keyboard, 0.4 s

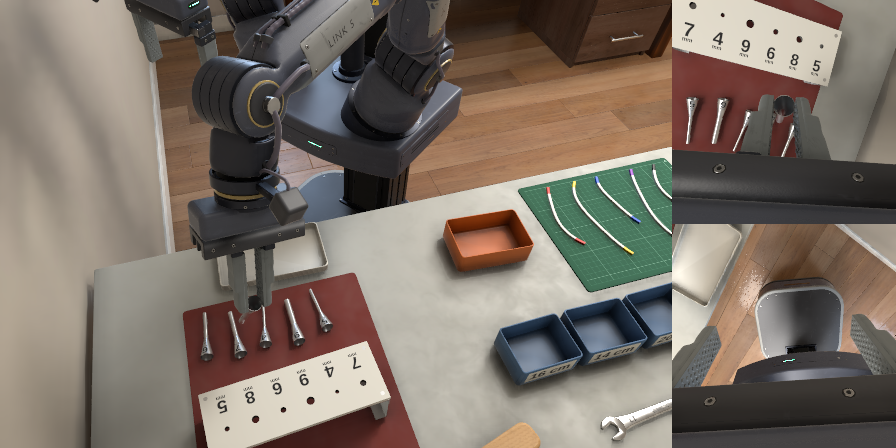R -213 415 642, 0 100 0, -79 0 61, 110. L -95 506 326, -2 92 -39, -86 -22 -46, 16. Camera 1493, 0 76 65, 100 0 0

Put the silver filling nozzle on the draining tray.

L> d2 f11 w50 i9 q9 j10 x16
